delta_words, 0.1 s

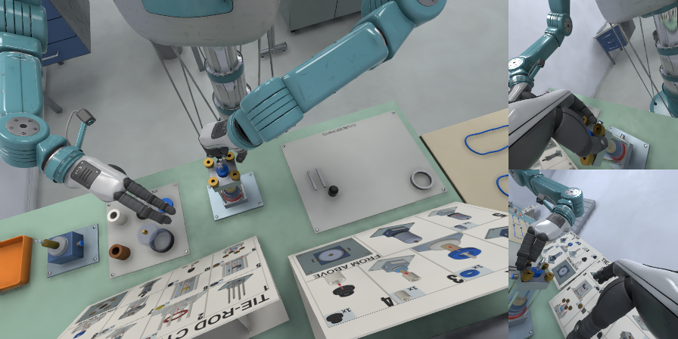R -236 465 169, 46 88 -11, 71 -44 -55, 96, tips 15 -12 123, 21 106 124, 4 106 125. L -105 503 276, 0 100 0, 97 0 -23, 17, tips 15 -24 124, 15 -70 125, 6 -44 68. Base. Camera 669, -9 90 43, 99 10 0

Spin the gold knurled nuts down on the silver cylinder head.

R right 0t500500500i500500500m500500500 L up 9 open 1t500501500i500501500m500500505 B500500500
